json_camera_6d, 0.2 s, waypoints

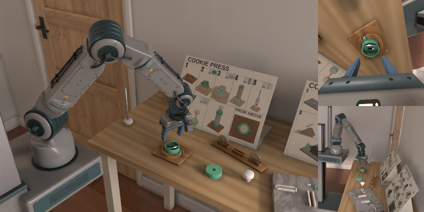R 49 114 1361, -13 68 72, -87 28 -42, 62. Base. Camera 887, -3 -86 -52
{"arm": {"position": [0.049, 0.114, 1.361], "rotation": [0.484, 0.678, -0.553, -0.865, 0.277, -0.418], "gripper": 0.062}, "base": [0.000, 0.000, 0.000]}

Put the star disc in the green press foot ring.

{"arm": {"position": [0.054, 0.133, 1.363], "rotation": [0.463, 0.533, -0.708, -0.886, 0.251, -0.390], "gripper": 0.004}, "base": [0.000, 0.000, 0.001]}
